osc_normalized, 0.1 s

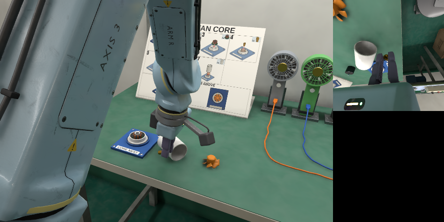R 473 28 58, 0 12 -99, -100 -1 0, 11. Camera 23 -191 421, 80 39 -46, 44 -90 0

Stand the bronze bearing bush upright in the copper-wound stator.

[0.026, 0.057, 0.018, -0.156, 0.004, -0.001, 1.00]
